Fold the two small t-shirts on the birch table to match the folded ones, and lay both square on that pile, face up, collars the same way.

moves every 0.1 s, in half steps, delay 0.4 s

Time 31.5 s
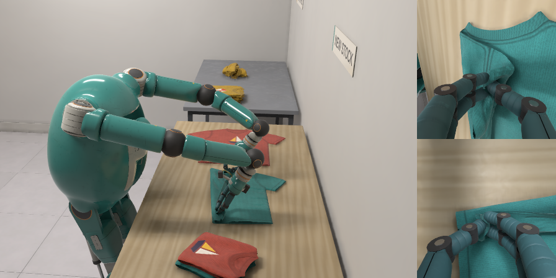C523 R514727622451587501507503600000t500491646i512505647m488506647e472656609 L524727697444583500583556492000t500509645i512496647m488496646e500656742

hold
hold
hold
hold
R500496498 L500494500
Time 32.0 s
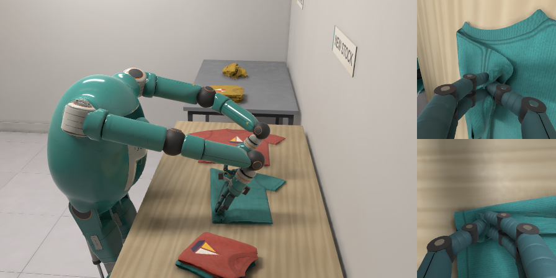C523 R514728623450587501507503600000t500491646i512505647m488506647e471659616 L524729697443582500582557492000t500509645i512496647m488496646e500657740

R500492498500500502500e499500515 L500486500
R500488500e501498512 L498480500
R498486500499500502500e502494493 L499478502
R498484499499500502500e504488474 L496474501
R494486500501498504500e504486468 L494472500
R491484498501500504500 L492472500
R487484499499500504500 L490474500
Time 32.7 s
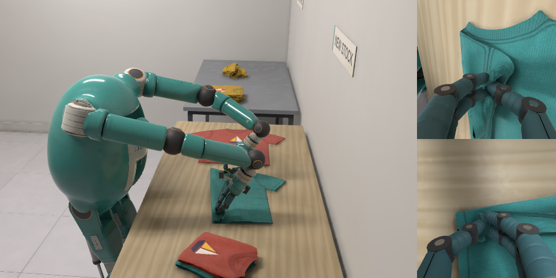C523 R514727623449586501507503600000t500491646i512505647m488506647e471658618 L523726697443582500582557492000t500509645i512496647m488496646e500656741

R485488499499500504500 L486480501
R485492499501500506500 L486488501
R484498500501500506500 L484500502
R484502500499500504500 L486506501
R485508499499500504500 L487514499
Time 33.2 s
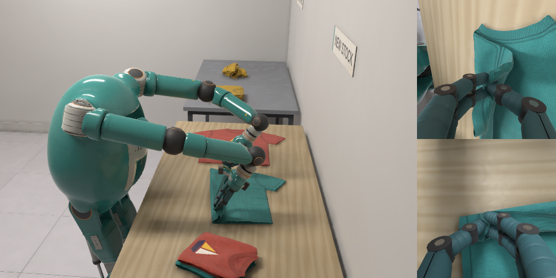C523 R512722623446584500507504600000t500491646i512505647m488506647e472654607 L521718697443582500582557492000t500509645i512496647m488496646e500651746

R487512499 L489520499
R491514498501500504500 L490526500
R494514500501500504500i500481490 L492528502
R494516501499500504500 L496528501
R496514501 L498526500
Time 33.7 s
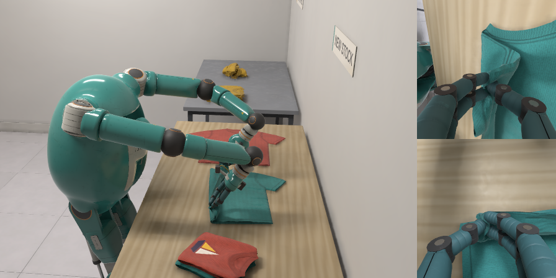C523 R508722623443582500507504600000t500491646i512505647m488506647e472654604 L518719697443582500582557492000t500509645i512496647m488496646e499652748

R498512500500500502500 L498522500
R500510498500500502500 L499516502
L500508502
hold
hold
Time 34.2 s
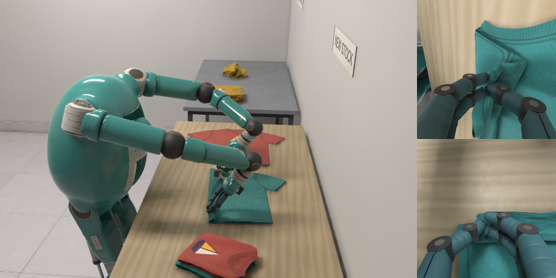C523 R506726623440580500507505600000t500491645i512505647m488506647e471657606 L516726697443582500582557492000t500509645i512496647m488496646e499656748

L504500499i500518491m500516492
L508498500t500488492i500508494m500507495
L510498500t500506498i500490498m500490499
L508498500t500519500i500480500m500483500
L508498500t500522502i500479501m500479501
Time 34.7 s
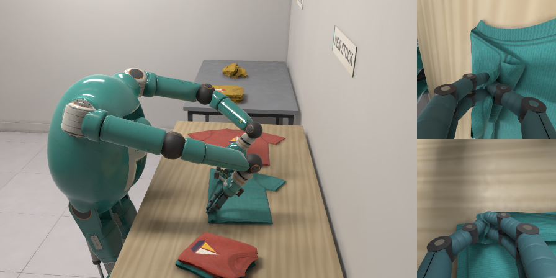C523 R506727623440580501507504600000t500491645i512505647m488506647e471658608 L516728697443582500582557492000t500509645i512496647m488496646e498657748

Rt500523487 L510496500t500516501i500483501m500482501
L510496500t500507500m500490500
L510496500i500496500m500496500
L512490499501500496500
L515482501500500490500t500499500
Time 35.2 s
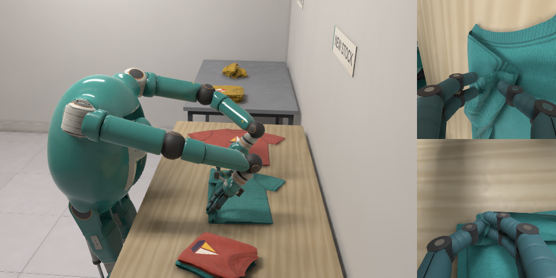C523 R506727622440580500507504600000t500491645i512504647m488506647e471658608 L518728697443582500582557492031t500526645i512478646m488478646e499657746

L518476500499500486500
L521474501501500485500
L523470501500500484500
L525468500500500482500e501464514
L525468500500500482500
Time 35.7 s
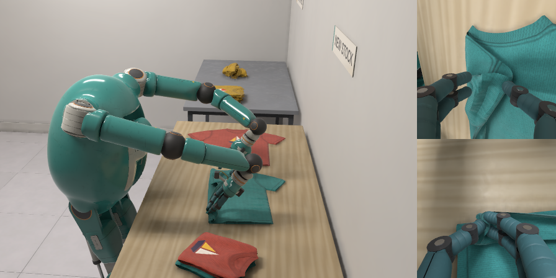C523 R506727622440580500507504600000t500491645i512504647m488506647e471658608 L523724697448586500585552492040t500530645i512472647m488472646e499653746

L525466500500500482500
L522470499500500484500
L524472498500500484500
L520476499501500485500
L516478500499500488500
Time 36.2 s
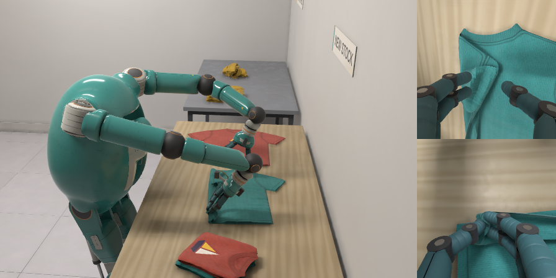C523 R506727622440580501507504600000t500491645i512504647m488506647e471659609 L530716697463593500593537492040t500529645i512472647m488472646e500645750

hold
L502498501
hold
L500500500
hold
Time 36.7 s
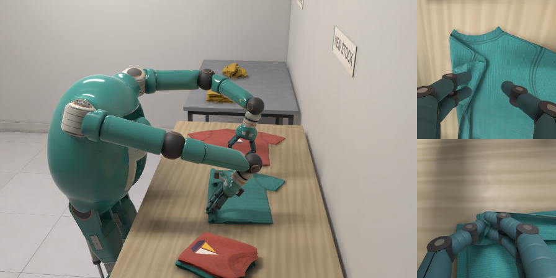C523 R506727622440580501507504600000t500491645i512504647m488506647e471659609 L535710697474597499596526492040t500529645i512472647m488472646e499640752

hold
hold
L500502500
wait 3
R504500499500500498500t500520489i500485491m500485492
R506498500t500504496i500500497m500500497
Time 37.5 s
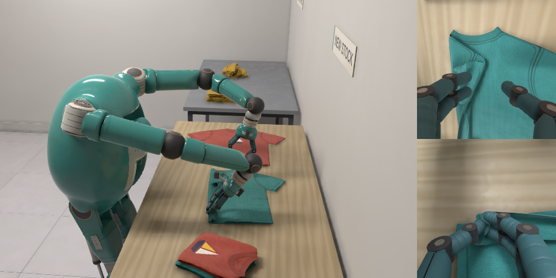C523 R506727622440580501507504600000t500491645i512504647m488506647e471659609 L535710697474597499596526492040t500529645i512472647m488472646e499641752

R508498500499500496500t500486499i500516499m500516499
R508498500t500479501i500521500m500521500
R508496500501500496500t500479502i500523501m500521501
R508496500t500489501i500513501m500511501
R508496498499500496500t500497500i500505500
R509498502499500496500
R512492499500500492500
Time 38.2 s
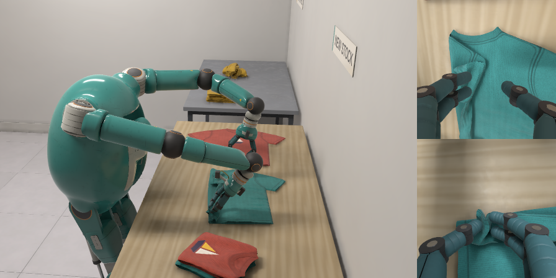C523 R508727622442581500507505600018t500481645i512516646m488517646e471658610 L535710697474597499596526492040t500529645i512472647m488472646e499641752

R515484501501500485500
R518476498500500482500
R520474499501500479500
R523472501501500477500
R525470500500500475500 L500500500
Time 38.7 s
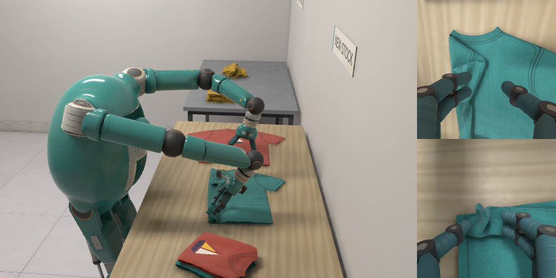C523 R510726623445584500507504600040t500471646i512528647m488528647e472656609 L535710697474597499596526492040t500529645i512472647m488472646e499641752

R525470500500500475500
R525470500500500475500
R525472500501500477500
R523472501501500479500
R518476500501500481500
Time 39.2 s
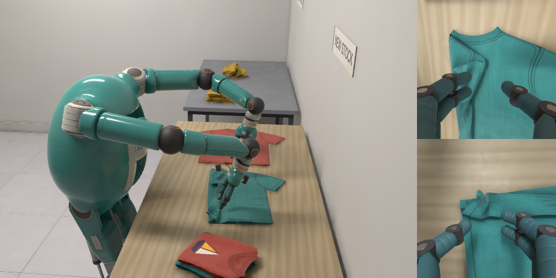C523 R516719622464593500507503600040t500471646i512528647m488528647e471647594 L535710697474597499596526492040t500529645i512472647m488472646e499641752

R516482498500500484500
R510490500
R504496501500500498500
R500500500
hold
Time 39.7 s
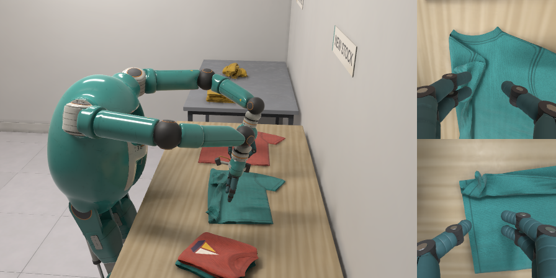C523 R523711623484599500508501600040t500471646i512528647m488528647e469639586 L535710697474597499596526492040t500529645i512472647m488472646e499641752

R498500499t500496500i500504500m500504500 L498500499501500498500
R486500501500500498500t500488500i500512500m500512500 L490500494500500494500
R473502507t500480500i500520500m500520500 L479500491500498490500
R463502509501498496500t500482500i500519500m500519500 L470500487501498485500
R457504509501496496500 L465502484502498483500
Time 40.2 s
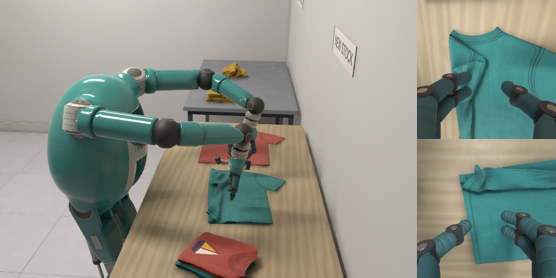C523 R524710623488599500508501600040t500471646i512528647m488528647e468638585 L535710697474597499596526492040t500529645i512472647m488472646e499641752

R453506510501496496500 L462504481501498479500
R451510510501498496500 L458506481499498478500
R449512511501498496500 L457506484500496475500
R451514510500496494500 L457508484500496473500
R455518509500496494500 L459512483499498471500
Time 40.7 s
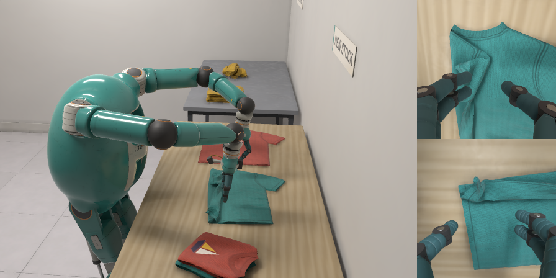C523 R517710624491600500506501600082t500450646i512549647m488549647e466636578 L529710694485599500599515494040t500529645i512472647m488472646e498639757

R459522508500496494500 L461514485499498471500
R466524504500496494500 L464516488500496473500
R474524504501496496500 L467518490500496473500
R480528503 L469520493500498475500
R484532502500500498500 L474520496501498479500
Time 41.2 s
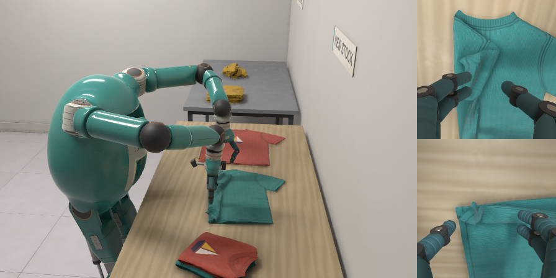C523 R504714627496600500503500600085t500449646i512551647m488551647e461635571 L518712689509600500599491496040t500529645i512472647m488472646e496637761

R488534501 L481530499501498487500e505520488
R492534500 L485542499e504524491
R496532499 L490546500e500528494
R498526499 L494540501e499526496
R506514500 L506524500e498512500
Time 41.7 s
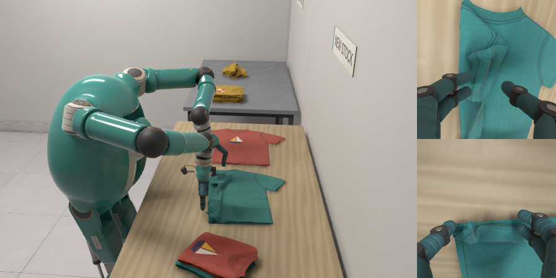C523 R496723628500600500501500600085t500449646i512551647m488551647e459640568 L509718687534594500594466499040t500529645i512472647m488472646e497642759

R515506501 L519508501e500502502
R521500501 L525500500e500494502
R520502499 L527500500
R522498499 L529496499
R523500501 L531500501
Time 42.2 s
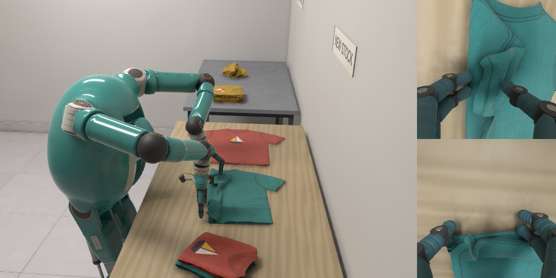C523 R496729628500600500501500600085t500449646i512551647m488551647e460643569 L508727687534594500594466499040t500529645i512472647m488472646e497647758

R523500501 L531502501
R525500500 L533500500
R527500500 L535498500
R527500500 L535500500
R527500500 L535500500
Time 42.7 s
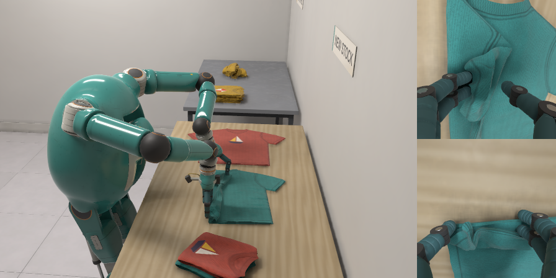C523 R502729628500600500501500600085t500449646i512551647m488551647e461644571 L515727687534594500594466499040t500529645i512472647m488472646e497646758

R529500499 L535500500
R529500501 L535500500
R527500500 L533500500
R516500498 L521500501
L508500500
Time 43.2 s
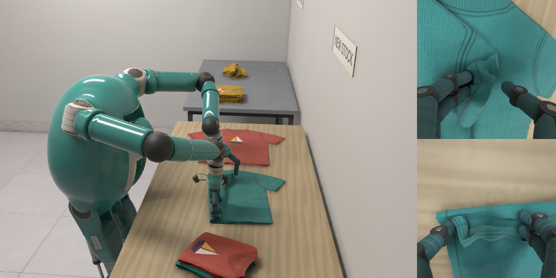C523 R510729628500600500501500600085t500449646i512551647m488551647e464645575 L526727687534594500594466499040t500529645i512472647m488472646e497646757

hold
hold
hold
hold
R494502501 L508500500
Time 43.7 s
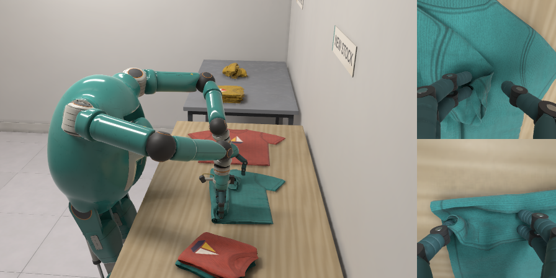C523 R514729627500600500501500600085t500449646i512551647m488551647e465646577 L532727687534594500594466499040t500529645i512472647m488472646e498646756

R488502501500498502500 L518500500498500500500e501494496
R485502499 L525500500
R484500500 L525500500
R480502501 L523502501
R479502499 L525500500
R481500499 L527498500
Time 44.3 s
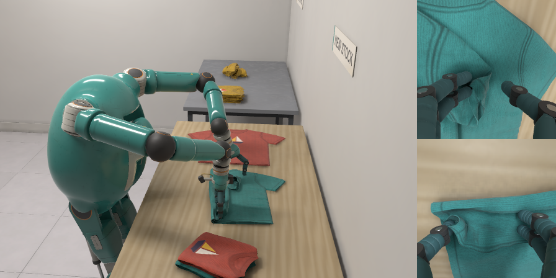C523 R512729628500600500500500600085t500449646i512551647m488551647e464645576 L534727687534594500594466499040t500529645i512472647m488472646e498645756

R484500500 L527500500
R486500501 L525500500
R487502499 L525500500
R492500494 L527500500
R497500488 L527500500
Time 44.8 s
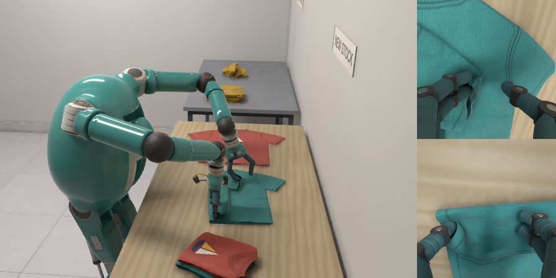C523 R508729628500600500500500600085t500449646i512551647m488551647e463645574 L540727687534594500594466499040t500529645i512472647m488472646e498645754

R499500486 L525500500
R500500484 L525500500
R501498481 L525500500
R501498481 L525500500
R500500482 L525500500
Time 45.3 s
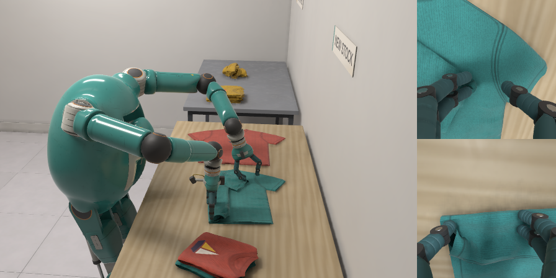C523 R505730626500600500500500600085t500449646i512551647m488551647e461645571 L548727687534594500594466500040t500529645i512472647m488472646e499646752

R500500482 L523498501500500502500
R500500484 L518490500500500508500
R501498485 L516480498500500516500
R500490490 L516474500501500520500
R500480492 L518472500500500525500
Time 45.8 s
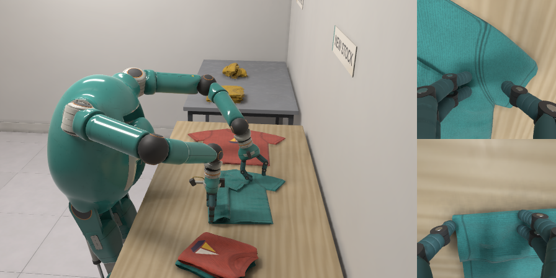C523 R505729621500600500500500600085t500449646i512551647m488551647e459644568 L555727687534594500594466499040t500529645i512472647m488472646e500647749

R500472490 L518472500500500527500
R500470490 L518470500500500525500
R500472490 L516474500499500523500
R500476492 L515476501501500520500
R501486496 L508486498501500512500
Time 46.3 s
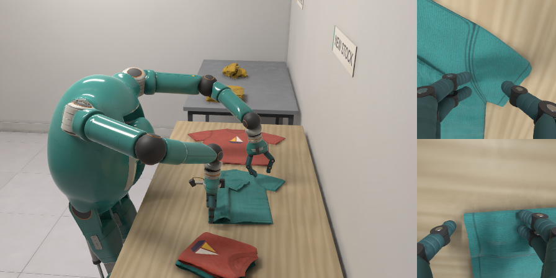C523 R505726618500600500500500600085t500449646i512551647m488551647e457642566 L559721687517599500599483499040t500529645i512472647m488472646e501645741

hold
hold
hold
L502500501
hold
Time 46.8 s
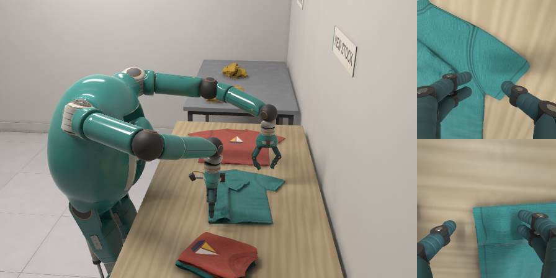C523 R505721616500600500500500600085t500449646i512551647m488551647e456639564 L562716687500600500600500499040t500529645i512472647m488472646e502645731

L500500500
R500498500e507496494 L500498500e510496514
Re511500487 Le517498527
R500500500e514512480 L500500500e523508535
R504492499500500498500e515514478 Le526508537
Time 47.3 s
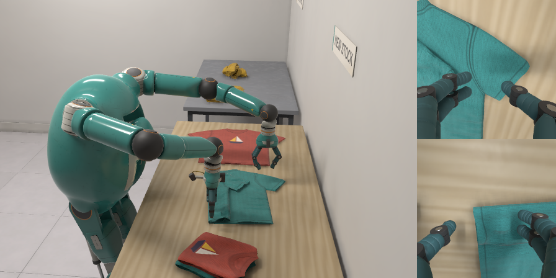C523 R505721616500600500500500600085t500449646i512551647m488551647e456639564 L562716687500600500600500499040t500529645i512472647m488472646e502645731

Re515520478 L500492500e525512535
R500496500e514524480 Le522518532
Re514526482 L502494500e521520526
Re513528485 L502498500e517524520
R500498500e511528487 L500500500e515524517
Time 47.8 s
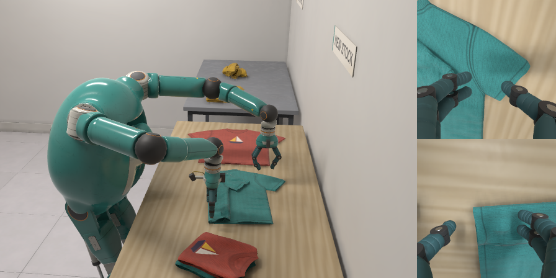C523 R505721616500600500500500600085t500449646i512551647m488551647e460642559 L562717687500600500600500499040t500529645i512472647m488472646e508648738

R502498500e508522490 L500496500e512520514
R500502500e507522494 L498502500e508520508
Re505516497 Le505514505
R500502500 L502502500
hold
